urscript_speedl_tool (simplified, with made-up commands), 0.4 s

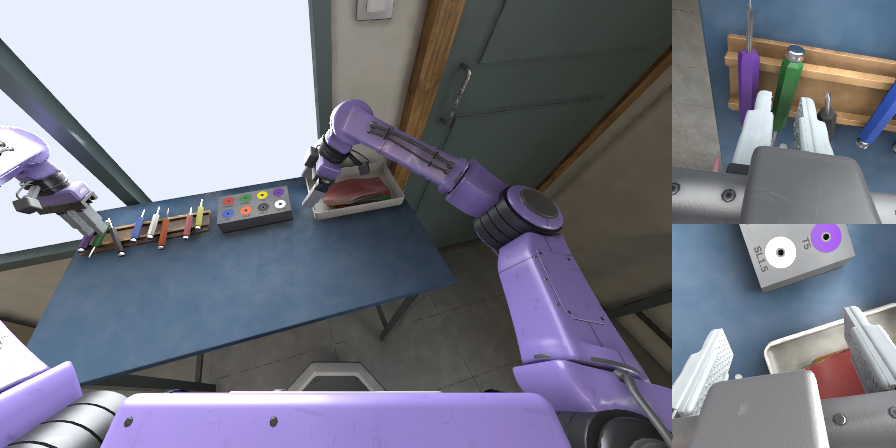R -73 407 439, -50 87 3, -10 -9 99, 93. L -632 468 350, 4 98 -19, 97 1 22, 21. Base. Head 0 52. Camera 516, 0 79 62, 100 0 0

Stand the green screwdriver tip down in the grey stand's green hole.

right: speedl(in_tool([0.000, 0.000, 0.000, 0.00, 0.00, 0.00]), a=5)
right: rq_move(4)
left: speedl(in_tool([0.008, 0.000, 0.039, 0.00, 0.00, 0.00]), a=5)
left: rq_move(198)
set_base([0.000, 0.000, 0.000])
set_head([0.00, 0.00])
